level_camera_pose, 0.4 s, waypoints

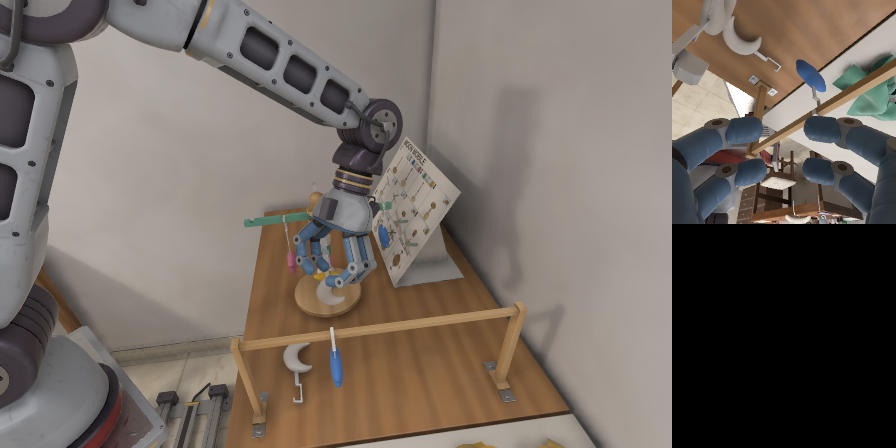R -45 368 420, -33 88 -33, 76 4 -65, 29, tips 19 -22 130, 18 22 130, -18 22 131, -18 -22 131. Base. Camera 1382, -4 53 85, 100 8 0
R489592355467588467576504435029t500500500i500500500m500500500r500500500 B500500500

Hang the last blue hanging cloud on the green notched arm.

R489598345454588487531502405028
